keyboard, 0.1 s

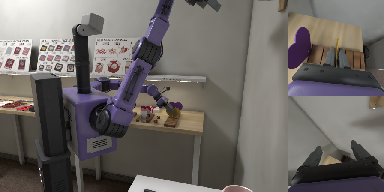R 292 -178 970, 80 44 41, 32 27 -91, 94. L 197 428 1345, 71 67 -22, -30 0 -95, 15. Base. Camera 496, 0 23 97, 100 0 0

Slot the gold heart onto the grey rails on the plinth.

L> r3 i1 j4
